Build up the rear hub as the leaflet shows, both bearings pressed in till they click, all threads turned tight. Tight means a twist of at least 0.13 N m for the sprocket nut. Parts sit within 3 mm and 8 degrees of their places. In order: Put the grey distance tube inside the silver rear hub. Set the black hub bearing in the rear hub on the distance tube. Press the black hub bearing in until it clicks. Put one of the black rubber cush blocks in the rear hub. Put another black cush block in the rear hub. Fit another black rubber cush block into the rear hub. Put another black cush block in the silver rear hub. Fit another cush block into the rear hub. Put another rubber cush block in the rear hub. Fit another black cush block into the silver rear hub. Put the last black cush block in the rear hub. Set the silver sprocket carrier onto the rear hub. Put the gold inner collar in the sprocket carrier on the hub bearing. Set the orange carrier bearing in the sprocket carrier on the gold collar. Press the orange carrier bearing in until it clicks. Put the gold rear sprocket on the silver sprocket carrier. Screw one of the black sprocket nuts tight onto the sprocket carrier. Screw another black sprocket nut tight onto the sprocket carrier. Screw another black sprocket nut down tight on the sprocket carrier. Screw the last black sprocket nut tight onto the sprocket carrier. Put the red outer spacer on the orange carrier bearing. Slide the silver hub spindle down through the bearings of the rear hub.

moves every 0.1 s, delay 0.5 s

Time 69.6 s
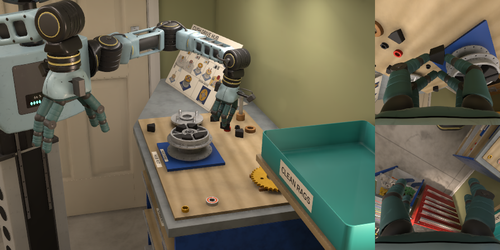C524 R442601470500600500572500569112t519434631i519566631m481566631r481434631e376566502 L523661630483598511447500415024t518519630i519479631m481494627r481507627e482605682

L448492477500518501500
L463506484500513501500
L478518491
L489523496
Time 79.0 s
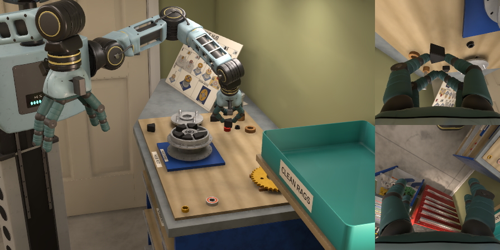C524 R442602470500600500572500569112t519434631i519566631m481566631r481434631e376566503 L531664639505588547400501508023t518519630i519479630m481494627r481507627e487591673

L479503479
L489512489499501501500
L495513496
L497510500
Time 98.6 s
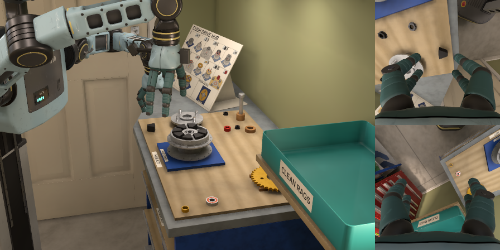C524 R488601514500600500529500596112t519434631i519566631m481566631r481434631e414566510 L469667665500599515400500500061t518538631i519461631m481461631r481539631e422624716

hold
L498504499
hold
hold
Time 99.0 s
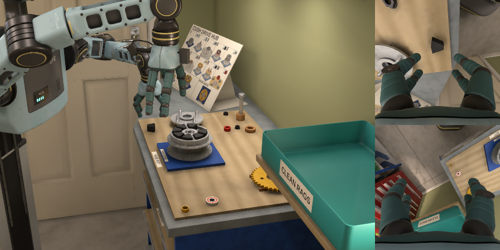C524 R488601514500600500529500596112t519434631i519566631m481566631r481434631e414566510 L466676671499598521400500497061t518538631i519461631m481461631r481539631e416626717

hold
L500505499t500495500i500505500m500505500r500495500
L501511499t500488500i500512500m500512500r500488500
L501516499t500488500m500512500r500488500
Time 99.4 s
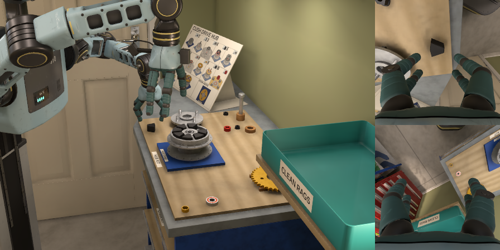C524 R488601514500600500529500596112t519434631i519566631m481566631r481434631e414566510 L466678671499598521400500497061t518538631i519461631m481461631r481539631e416625717

L500517500t500488500i500512500m500512500r500488500
L499512500t500487500i500513500m500512500r500488500
L498507499t500494500i500512500m500512500r500488500
Lt500494500i500506500m500506500r500495500
Lt500499500i500500499m500505500r500495500
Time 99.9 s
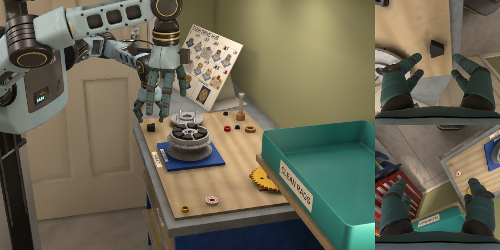C524 R488601514500600500529500596112t519434631i519566631m481566631r481434631e414566510 L466680671499598521400500497048t518531631i519467631m481467631r481533631e417624717

Lt500494498i500508497m500505498r500495498
Lt500490497i500515495m500511496r500489496
Lt500487495i500520493m500514494r500486494
hold
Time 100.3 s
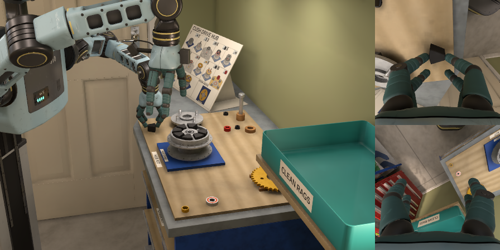C524 R488601514500600500529500596112t519434631i519566631m481566631r481434631e414566510 L466684671499598521400500497027t518521632i519478632m481480631r481520631e418623717

Li500520493
hold
hold
L499491500
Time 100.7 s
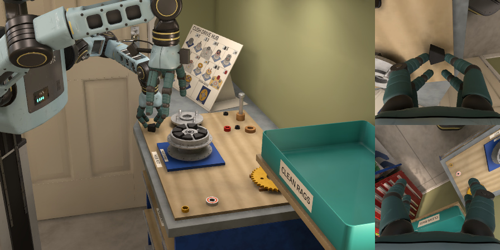C524 R488601514500600500529500596112t519434631i519566631m481566631r481434631e414566510 L466684671499598521400500497024t518519631i519478631m481488629r481512629e418623717

L500483498
L508471490500497500500
L518463480500493500500
L529462471500488500500e561408480
L537464463500484500500e566395464
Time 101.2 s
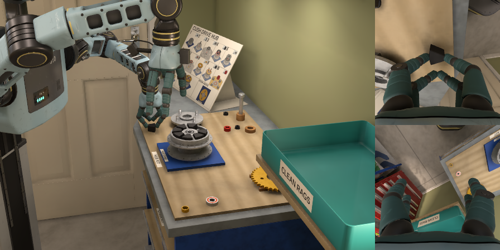C524 R488601514500600500529500596112t519434631i519566631m481566631r481434631e414566510 L466684671499598521400500497023t518518631i519479631m481494627r481507627e417623717

L541467457500481500500e562406450
L544469451500480499500e556430441
L545471447499481499500
L546472446499481499500
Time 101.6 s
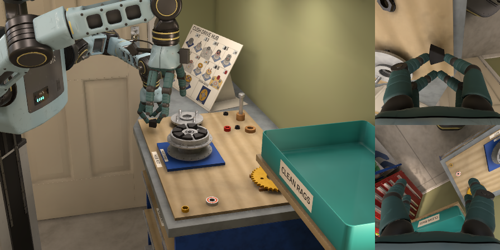C524 R487601514500600500529500596112t519434631i519566631m481566631r481434631e414566510 L470676667499598521400500493023t518518631i519479631m481494627r481507627e427611716

L546472446498481499500
L546472447499481499500
L544474448499482499500
L541477451499483499500
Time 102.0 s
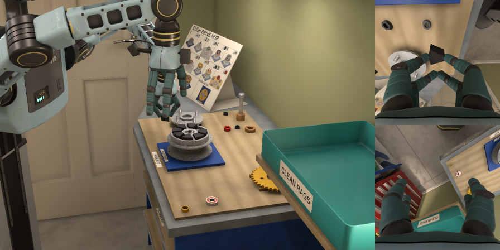C524 R488602514500600500529500596112t519434631i519566631m481566631r481434631e413566510 L484665653494597522404500472023t518518631i519479631m481494627r481507627e445585700

L532489461499486499500
L522502473499490499500
L512512485
L506515493
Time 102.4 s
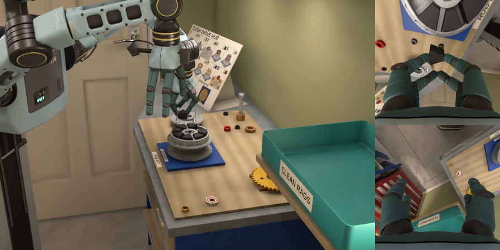C524 R488602514500600500529500596112t519434631i519566631m481566631r481434631e413566510 L497658640490597520411500455023t518518631i519479631m481494627r481507627e456578682

L502513498
hold
hold
hold
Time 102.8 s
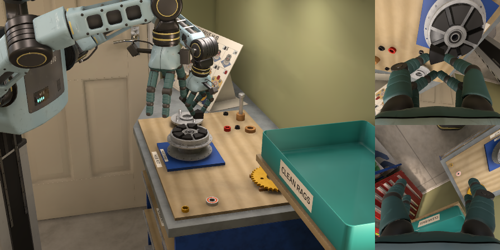C524 R488602514500600500529500596112t519434631i519566631m481566631r481434631e413566510 L507655628487598518418500442023t518518631i519479631m481494627r481507627e462579670

hold
hold
L497505499499498500500
L495509499500497500500
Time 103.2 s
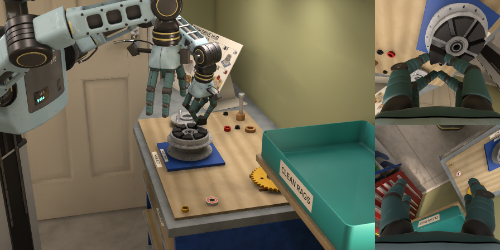C524 R488601514500600500529500596112t519434631i519566631m481566631r481434631e413566510 L508659627488598517419500441023t518518631i519479631m481494627r481507627e463581668

L495513499500497500500
L497513499
L499512499500501500500e504509499
L500510499500503500500e504510499
L500507499
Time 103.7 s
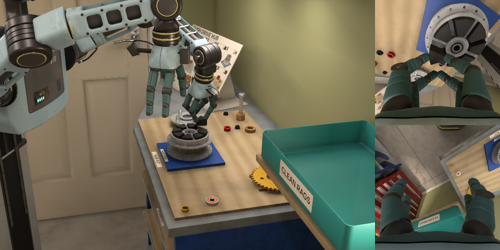C524 R488601514500600500529500596112t519434631i519566631m481566631r481434631e413566510 L508660627487598517420500440023t518518631i519479631m481494627r481507627e463581669

hold
hold
hold
hold
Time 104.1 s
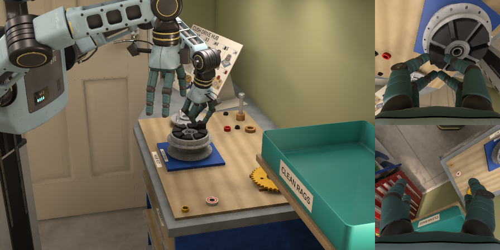C524 R488601514500600500529500596112t519434631i519566631m481566631r481434631e413566510 L507664626487598517420500440023t518518631i519479631m481494627r481507627e464583668

L499499500t500494498i500510497m500502499r500498499
L499497500t500501500i500501500m500499500r500499500
L499491500t500502500i500498500m500498500r500502500
L498485500t500504500i500496500m500496500r500504500
L498480500t500510500i500490499m500486502r500515502
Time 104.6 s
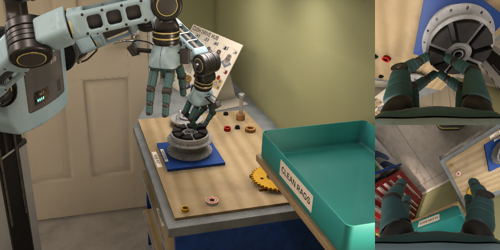C524 R488601514500600500529500596112t519434631i519566631m481566631r481434631e413566510 L508665626487598517419500441023t518518631i519479631m481494627r481507627e464584668

L498479500t500520500i500480499m500474504r500526504
L499483500t500515500i500486500m500475504r500525504
Li500493500m500482502r500518502
Lm500490501r500510501
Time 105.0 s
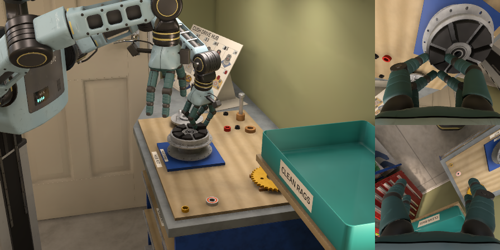C524 R488602514500600500529500596112t519434631i519566631m481566631r481434631e413566510 L508663626488598517419500441029t518521631i519476632m481492627r481508627e464583669

Li500501500m500495500r500505500
hold
hold
Lm500499500r500501500
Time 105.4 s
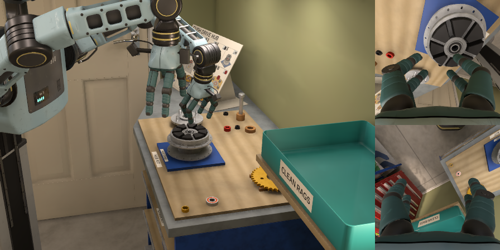C524 R488601514500600500529500596112t519434631i519566631m481566631r481434631e413566510 L507658626488598517419500441061t518538631i519461631m481467631r481533631e463581669

L499498503500500499500
L502494509501499498500
L505489520502498497500
L508482533504496496500e491489511
L510476546505493495500e487484516
L511469559506491493500e482480520
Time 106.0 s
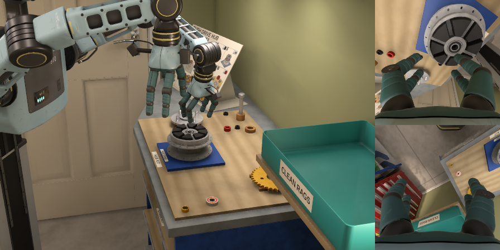C524 R488601514500600500529500596112t519434631i519566631m481566631r481434631e413566510 L508658626487598517419500441060t518538631i519461631m481463631r481537631e462581669

L510464571507489492500e476478526
L507460582507487492500e470478531
L501458591507485492500e465480535
L493459597506484492500e460483538
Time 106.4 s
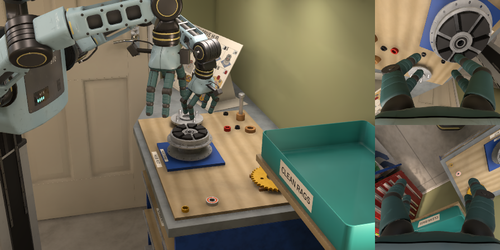C524 R488602514500600500529500596112t519434631i519566631m481566631r481434631e413566510 L510653635491598520421505439060t518538631i519461631m481462631r481538631e460578673

L484464600504483493500e455488541
L474472600501483495500e452495543
L465483595498483497500e451503544
L458497586495484499500e451513544
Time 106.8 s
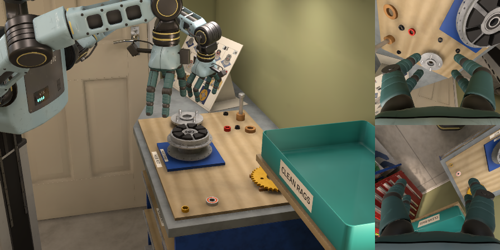C524 R488601514500600500529500596112t519434631i519566631m481566631r481434631e413566510 L513643655495597524429514431060t518538631i519461631m481462631r481538631e451571683

L454511573493486501500e454522542
L454525557490490503500e459531539
L458536540488494504500e467538534
L466545522488498504500e474543529
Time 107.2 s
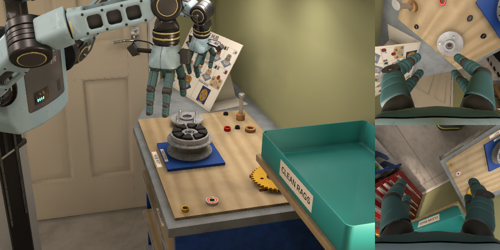C524 R488601514500600500529500596112t519434631i519566631m481566631r481434631e413566510 L509632686498597526444521420060t518538631i519461631m481462631r481538631e435569697

L475549506488502503500e482549525
L485550492489507502500e491552520
L495547480490511501500e500550514
L503542469492514500500e507548509
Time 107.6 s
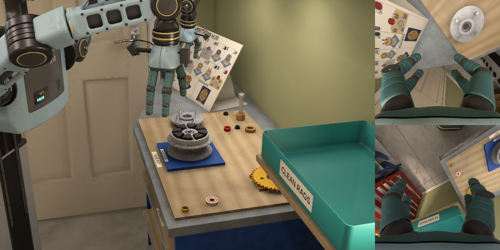C524 R488601514500600500529500596112t519434631i519566631m481566631r481434631e413566510 L494637710495599515457511411060t518538631i519461631m481462631r481538631e421577710

L509536462494516499500e514542504
L513528458495517498500e518536501
L515521456497518497500e522528497
L516514457498518496500e522521496
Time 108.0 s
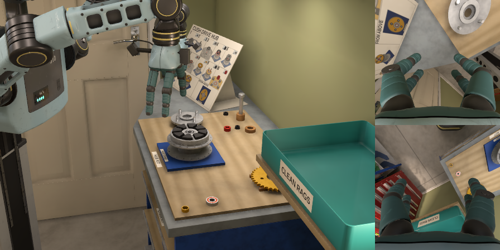C524 R488601514500600500529500596112t519434631i519566631m481566631r481434631e414566510 L488651711493600503454499411060t518538631i519461631m481462631r481538631e416591717

L515508460500517496500e522516493
L514504465501515496500
L512501470502513496500
L510499475502511496500
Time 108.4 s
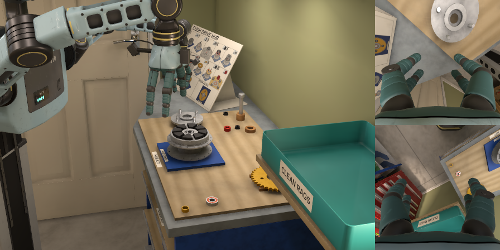C524 R488602514500600500529500596112t519434631i519566631m481566631r481434631e413566510 L491662700493600497440494420060t518538631i519461631m481462631r481538631e421603718

L508498481501509497500
L505498487501506498500
L503498492
L501498496500502499500
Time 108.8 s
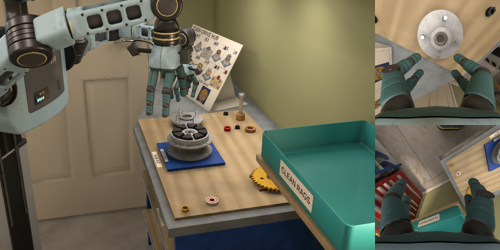C524 R488601514500600500529500596112t519434631i519566631m481566631r481434631e413566510 L496665688496600498426496432060t518538631i519461631m481462631r481538631e427608716

hold
hold
hold
L498493499t500504500i500496500m500495500r500505500
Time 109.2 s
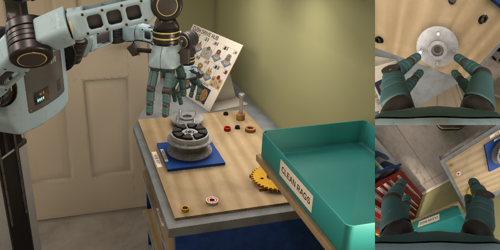C524 R488601514500600500529500596112t519434631i519566631m481566631r481434631e413566510 L499665682499600500420499439060t518538631i519461631m481462631r481538631e430609715

L498490499
L498500499
L498514499
L498524499
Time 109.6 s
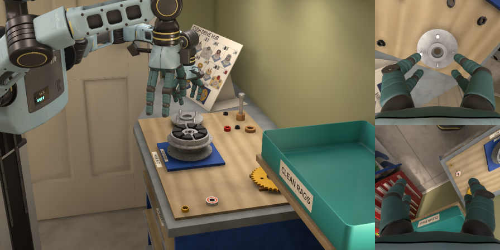C524 R488601514500600500529500596112t519434631i519566631m481566631r481434631e413566510 L500665682500600500420500441060t518538631i519461631m481462631r481538631e430609715

L498525500
L498521500
L498516500501500499500
L498510499
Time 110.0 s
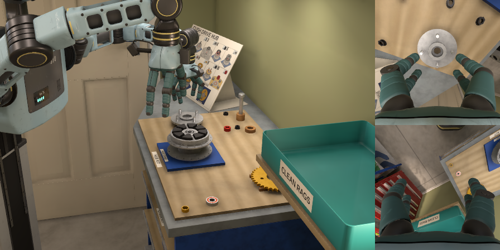C524 R488601514500600500529500596112t519434631i519566631m481566631r481434631e413566510 L499665682500600500420500440067t518542631i519458631m481458631r481542631e430609715

L499506499
hold
hold
hold
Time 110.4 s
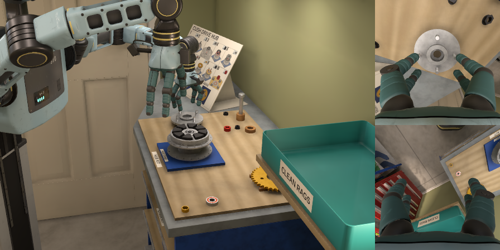C524 R488601514500600500529500596112t519434631i519566631m481566631r481434631e413566510 L499672682500600500420500440068t518542631i519458631m481458631r481542631e430610715

hold
L499503499t500495500i500505500m500505500r500495500
L500508499
L500515499m500505500r500495500
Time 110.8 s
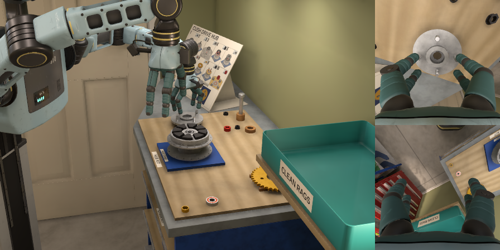C524 R488601514500600500529500596112t519434631i519566631m481566631r481434631e413566510 L499674682500600501420501441068t518542631i519458631m481458631r481542631e430610715

L501520500t500497500i500504500m500504500r500496500
L500520500t500493499i500510499m500510499r500490499
L500516499t500499500i500501500m500501500r500499500
L499510499
hold
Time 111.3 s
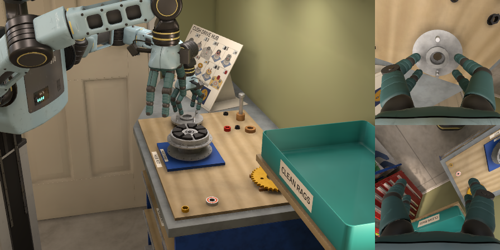C524 R488601514500600500529500596112t519434631i519566631m481566631r481434631e413566510 L500676682500600501420501441059t518538631i519462631m481462631r481538631e431611714

hold
Lt501502500r500502500
hold
L498501500500500500500r500503500
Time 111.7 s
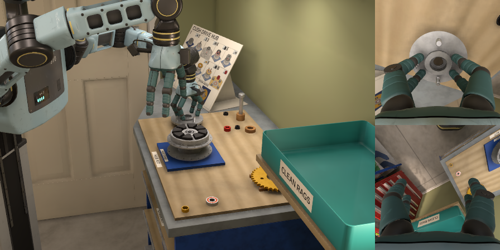C524 R488601514500600500529500596112t519434631i519566631m481566631r481434631e413566510 L500682682500600501420500441053t518535631i519466631m481466631r481534631e432612714

Lt500494500i500506500m500506500r500495500
Lt500488500i500512500m500512500r500488500
hold
L499501500t500489500i500511500m500512500r500492500
Lt500491498i500515496m500516496r500484496
Lt500479492i500532486m500533486r500467486
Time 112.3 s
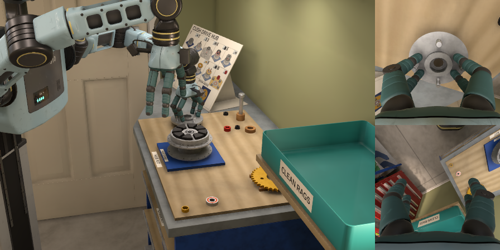C524 R488601514500600500529500596112t519434631i519566631m481566631r481434631e414566510 L500682682500600500420500440056t519536631i519464631m481464631r481536631e432612714

Lt499471486i500544475m500545475r500455476
Lt499473488i500541478m500542477r500458478
Lt499478491i500536481m500536481r500463481
Lt499477490i500537480m500537480r500462480
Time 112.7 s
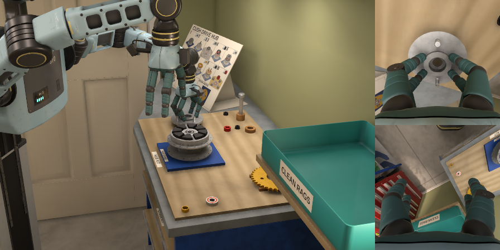C524 R487601514500600500529500596112t519434631i519566631m481566631r481434631e414566510 L500682682500600500420501440039t519528631i519472632m481471632r481529631e432612714

Li500537479m500538479r500461479
hold
hold
L499497500
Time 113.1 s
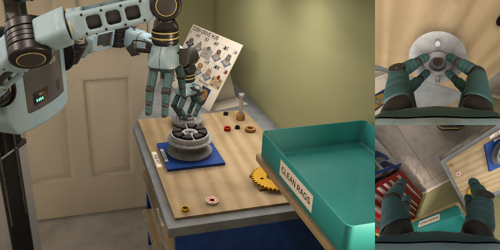C524 R487602514500600500529500596112t519434631i519566631m481566631r481434631e414566510 L500681682501600500420501440029t520523629i519478630m481477630r481524630e432612714

L499488500
L499472497500501500500
L499455491500502500500
L498448474500505500500
L498448457500507500500
L500456442500510500500
L501463434500512500500
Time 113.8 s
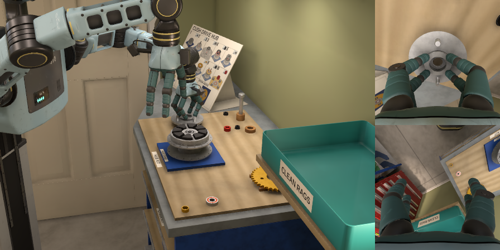C524 R488602514500600500529500596112t519434631i519566631m481566631r481434631e414567510 L500679682500600500420500441029t520523629i519478630m481477630r481524630e431612714

L501468430500513500500
L500469428500513500500e542507467
L500470428499513500500
L500470428500513500500
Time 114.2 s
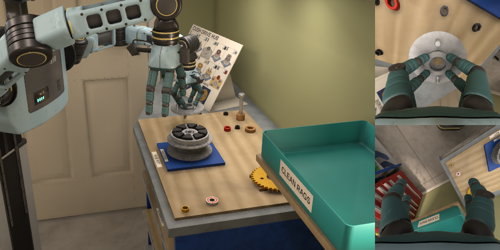C524 R487601514500600500529500596112t519434631i519566631m481566631r481434631e413566510 L500664671500600500416500446029t520523629i519478630m481477630r481524630e435612712

L500471428500513500500
L500472429500513500500e538491451
L499478432499512499500e532483454
L499487440499511499500e525484459
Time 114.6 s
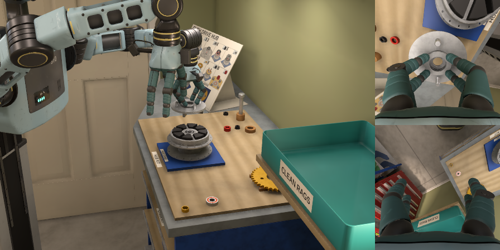C524 R488602514500600500529500596112t519434631i519566631m481566631r481434631e413566510 L501655650500600500409500458029t520523629i519478630m481477630r481524630e448615703

L499502457e516492471
L499515476
L499521490
L499520498
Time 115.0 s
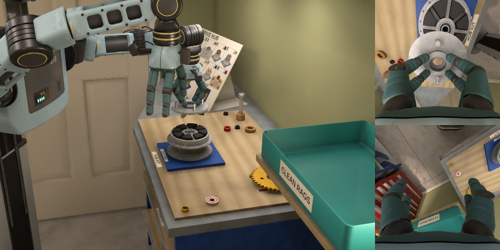C524 R488602514500600500529500596112t519434631i519566631m481566631r481434631e413566510 L502647628499600501404500471029t520523629i519478630m481477630r481524630e460613688

L498514500
L498508501
hold
hold
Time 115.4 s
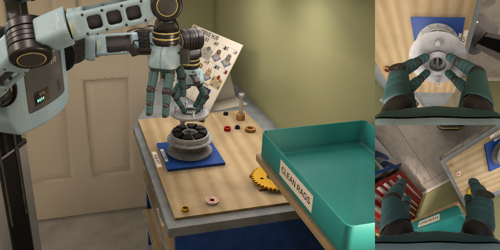C524 R488602514500600500529500596112t519434631i519566631m481566631r481434631e413566510 L502650617500600500403500477029t520523629i519478630m481477630r481524630e464612681

hold
hold
hold
hold
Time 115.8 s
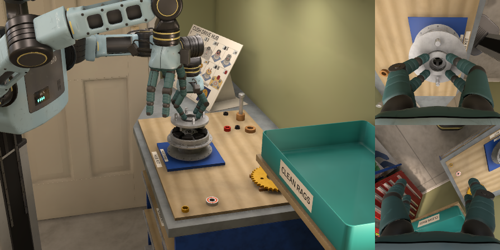C524 R488601514500600500529500596112t519434631i519566631m481566631r481434631e413566510 L502654617500600500403500477029t520523629i519478630m481477630r481524630e463613682

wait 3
L498500500500501500500
L499502500
L499506500
L499509500
L498512500
L498513500
L498513500
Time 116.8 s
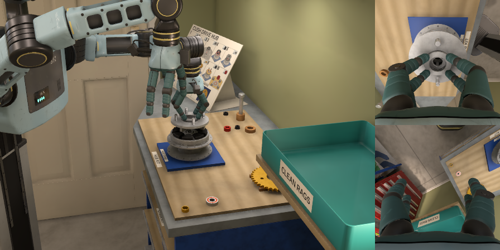C524 R488602514500600500529500596112t519434631i519566631m481566631r481434631e413566510 L502654617500600500403500477029t520523629i519478630m481477630r481524630e463613682

L498512500
L498509500
hold
hold
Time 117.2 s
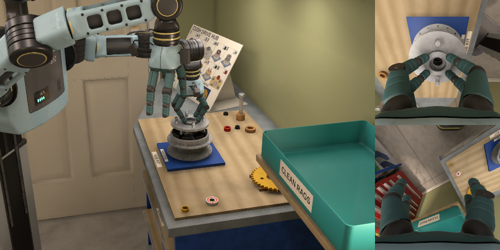C524 R488602514500600500529500596112t519434631i519566631m481566631r481434631e413566510 L502658617500600500403500478029t520523629i519478630m481477630r481524630e463615682

hold
Lr500462479
L499497500t499484495i500527488m500528488r500471488
L499493500t499500500i500506498m500507498r500492498
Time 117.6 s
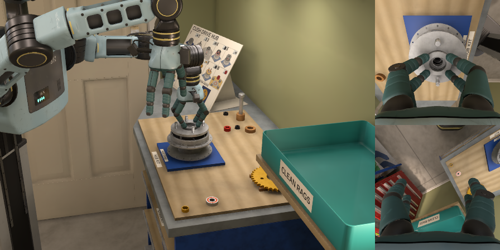C524 R488602514500600500529500596112t519434631i519566631m481566631r481434631e413566510 L502662617500600500403500478029t520523629i519478630m481477630r481524630e463616683

L499487500t499511502i500489501m500490501r500509501
L499482500t499513502i500486501m500487501r500512501
L498480500t499512502r500513502
L498486500t500505500i500493501r500507501
Lt500501500m500497501
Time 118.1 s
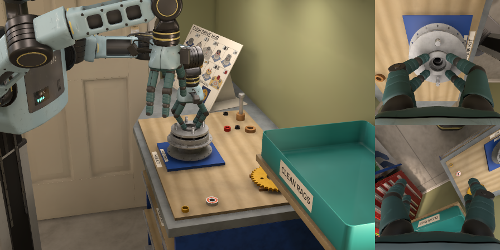C524 R488602514500600500529500596112t519434631i519566631m481566631r481434631e413566510 L502662617500600500402500478029t520523629i519478630m481477630r481524630e463616683

L499496500m500499500
hold
hold
hold
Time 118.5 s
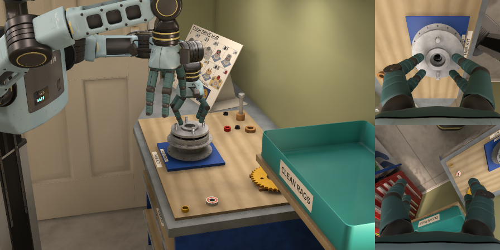C524 R488601514500600500529500596112t519434631i519566631m481566631r481434631e413566510 L502656617500600500403500478054t519535631i519465631m481466631r481535631e463614682

L499496500t500495500i500505500m500505500r500495500
L499492500t500492498i500512498m500512498r500488498
L499489500t500496500i500504500m500504500r500496500
L499488500t500489498i500517497m500517497r500483497
Lt500501501i500497501m500498501r500503501
